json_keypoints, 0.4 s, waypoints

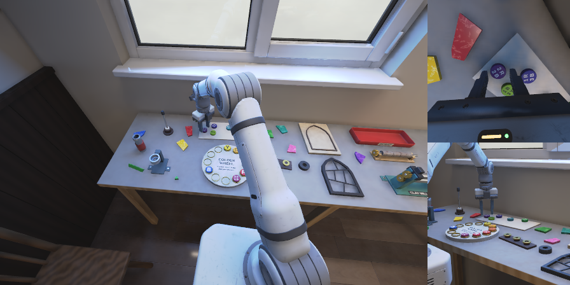R 647 302 795, -1 -1 -100, 82 -58 -1, 41. Camera 0 161 1442, 64 9 -76, 14 -99 0
{"arm": {"points": [648.1, 303.3, 914.7, 621.9, 320.0, 794.9, 671.5, 285.0, 794.6]}}

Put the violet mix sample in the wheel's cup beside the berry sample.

{"arm": {"points": [648.2, 304.7, 905.6, 622.0, 321.4, 785.8, 671.6, 286.3, 785.5]}}
